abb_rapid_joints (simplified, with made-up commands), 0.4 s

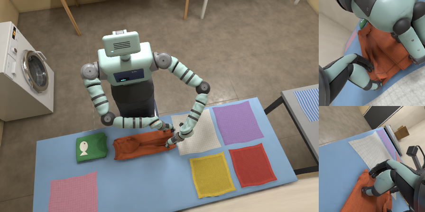R joints 76 7 -77 74 76 -53 9, 427 196 816, 14 -1 -99, 6 100 0, 37, tips 13 15 104, 18 64 105, 3 64 105. L joints 65 60 -75 87 121 -46 -48, 531 196 816, 14 2 -99, -15 99 0, 37, tips 13 -14 105, 17 -64 105, 3 -63 105. Torso joints 238. Base. Camera 833 38 2147, -42 9 -90, 21 98 0
T_ROB_R: MoveAbsJ [75.8,6.8,-76.7,74.0,75.6,-53.0,9.4], v10, fine, tool0;
T_ROB_R: g_MoveTo 37.1;
T_ROB_R: Set_thumb [12.7,14.6,104.4];
T_ROB_R: Set_index [17.9,64.3,105.4];
T_ROB_R: Set_middle [3.3,64.2,105.3];
T_ROB_L: MoveAbsJ [65.3,60.4,-75.0,86.7,120.8,-45.9,-48.4], v10, fine, tool0;
T_ROB_L: g_MoveTo 36.6;
T_ROB_L: Set_thumb [12.5,-14.4,104.5];
T_ROB_L: Set_index [17.1,-63.9,104.6];
T_ROB_L: Set_middle [3.3,-63.4,104.7];
Set_torso [238.4];
Set_base [0.0,0.0,0.0];

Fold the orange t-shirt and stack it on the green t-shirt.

T_ROB_R: MoveAbsJ [75.4,6.4,-76.8,72.8,75.8,-52.3,8.2], v20, fine, tool0;
T_ROB_R: g_MoveTo 37.4;
T_ROB_R: Set_thumb [12.3,14.5,104.4];
T_ROB_R: Set_index [17.9,64.5,105.4];
T_ROB_R: Set_middle [3.3,64.3,105.2];
T_ROB_L: MoveAbsJ [64.9,59.8,-74.8,85.7,121.0,-46.0,-49.1], v10, fine, tool0;
T_ROB_L: g_MoveTo 36.8;
T_ROB_L: Set_thumb [12.8,-15.0,104.6];
T_ROB_L: Set_index [17.3,-63.9,105.6];
T_ROB_L: Set_middle [3.3,-64.4,105.7];
